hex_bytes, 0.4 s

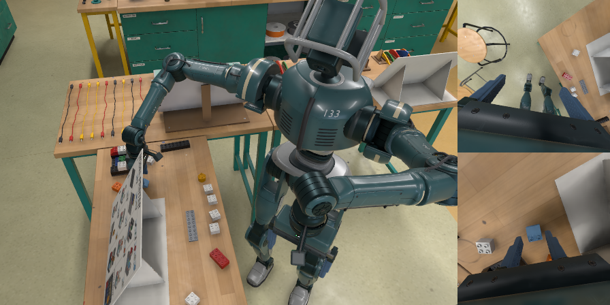R -320 998 906, 0 100 0, -8 0 -100, 46. L 153 673 384, 0 100 0, -84 0 55, 110. Base. Camera 1044, 1 69 72, 100 -1 0

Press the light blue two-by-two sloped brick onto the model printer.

7F38098638038037E495E800800800800800800000800800800
